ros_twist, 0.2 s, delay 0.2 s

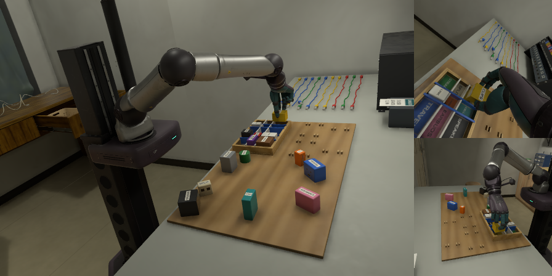R 502 328 866, -1 -1 -100, -4 100 -1, 35, tips 15 23 126, 22 73 126, 4 73 127, -10 40 66, -21 39 60. Base. Camera 861 -785 1300, -49 77 -40, 87 47 -17

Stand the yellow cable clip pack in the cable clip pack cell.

twist: {linear: {x: -0.001, y: -0.003, z: -0.020}, angular: {x: 0.00, y: 0.00, z: 0.00}}
gripper: {position: 0.020}
thumb: {thumb_x: 0.000, thumb_y: 0.000, thumb_z: 0.000}
index: {index_x: 0.000, index_y: 0.000, index_z: 0.000}
middle: {middle_x: 0.000, middle_y: 0.000, middle_z: 0.000}
ring: {ring_x: 0.000, ring_y: 0.000, ring_z: 0.000}
little: {little_x: 0.000, little_y: 0.000, little_z: 0.000}
cmd_vel: {linear: {x: 0.000, y: 0.000}, angular: {z: 0.00}}
